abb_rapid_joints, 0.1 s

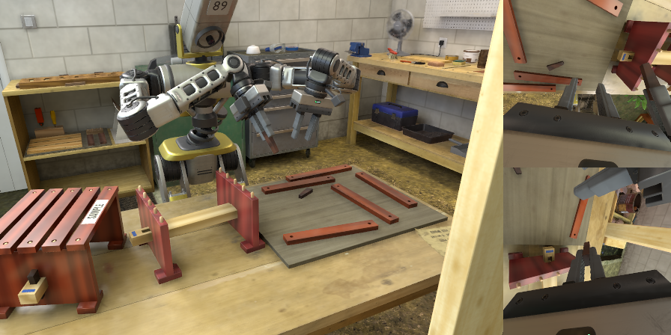R joints 82 11 -68 113 -129 100 -30, 439 56 272, 59 23 -77, 66 41 63, 11. L joints 89 46 -71 99 -74 101 55, 425 171 249, -12 -23 -97, -1 -97 23, 34. Torso joints 323. Base. Camera 1318 -362 580, -85 36 -38, 39 92 -2
T_ROB_R: MoveAbsJ [82.1,10.7,-67.7,112.5,-129.0,100.1,-30.5], vmax, fine, tool0;
T_ROB_R: g_MoveTo 10.7;
T_ROB_L: MoveAbsJ [89.3,46.5,-71.3,99.2,-73.8,101.1,55.3], vmax, fine, tool0;
T_ROB_L: g_MoveTo 34.5;
Set_torso [323.1];
Set_base [0.0,0.0,0.0];

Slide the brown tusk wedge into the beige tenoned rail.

T_ROB_R: MoveAbsJ [84.8,10.9,-68.7,108.0,-120.9,101.7,-27.6], vmax, fine, tool0;
T_ROB_R: g_MoveTo 0.0;
T_ROB_L: MoveAbsJ [86.5,49.6,-71.7,104.6,-77.0,98.8,47.2], vmax, fine, tool0;
Set_base [-0.1,0.0,0.0];
